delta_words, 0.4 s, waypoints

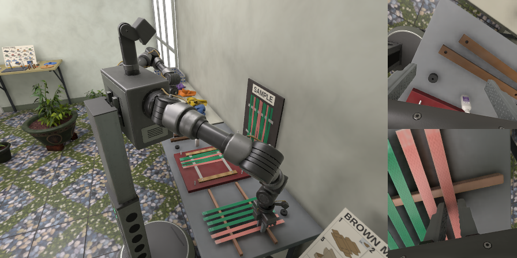R 275 884 630, 0 100 0, 30 0 -95, 18. L -162 731 1382, 0 100 0, 82 0 57, 110. Base. Camera 908, -1 51 86, 100 3 0

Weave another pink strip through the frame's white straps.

R left 2 up 26 away 22 tipaway 0 close 1 L right 0 tipaway 0 B500500500
